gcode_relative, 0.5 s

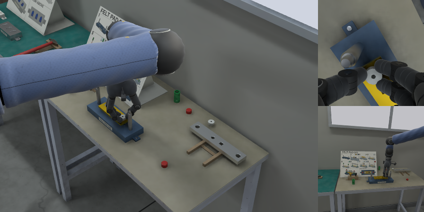R 761 -333 70, -1 -1 -100, -51 86 0, 11, tips 0 -17 176, 15 14 177, -15 19 178. Base. Camera -422 -1036 1221, 71 33 -63, 42 -91 0

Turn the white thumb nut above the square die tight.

G91 G1 X-0.5 Y-0.1 Z-0.1 A-0.1 B0.1 C-6.1 S0.1
M100 (index) 0.0 2.1 0.9
